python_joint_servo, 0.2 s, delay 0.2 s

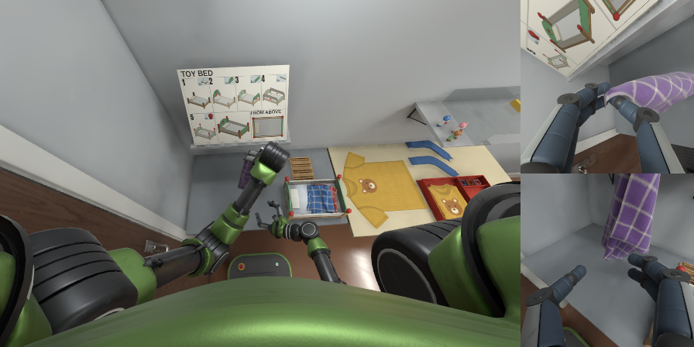R joints -7 -31 100 75 -63 -6, 355 -39 221, 79 49 -38, 58 -80 15, 59, tips 0 -39 146, 12 37 147, -12 37 147. L joints -42 11 108 -15 -104 93, 521 15 407, 59 55 -59, -17 -63 -76, 0, tips 0 5 146, 12 -4 147, -12 -5 147. Torso joints 836. Base. Camera 96 -5 1063, 47 -3 -88, -6 -100 0
right.servo_j([-0.117, -0.548, 1.738, 1.302, -1.098, -0.106])
right.gripper.move(0.059)
right.move_thumb(0.000, -0.039, 0.146)
right.move_index(0.012, 0.037, 0.147)
right.move_middle(-0.012, 0.037, 0.147)
left.servo_j([-0.727, 0.198, 1.883, -0.254, -1.821, 1.628])
left.gripper.move(0.000)
left.move_thumb(0.000, 0.005, 0.146)
left.move_index(0.012, -0.004, 0.147)
left.move_middle(-0.012, -0.005, 0.147)
torso.move(0.836)
base.move(0.000, 0.000, 0.000)

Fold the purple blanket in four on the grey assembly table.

right.servo_j([-0.037, -0.529, 1.633, 1.535, -1.041, -0.230])
left.servo_j([-0.762, 0.292, 1.759, -0.282, -1.813, 1.845])
left.move_thumb(0.000, -0.013, 0.137)
left.move_index(0.012, 0.011, 0.140)
left.move_middle(-0.012, 0.008, 0.141)
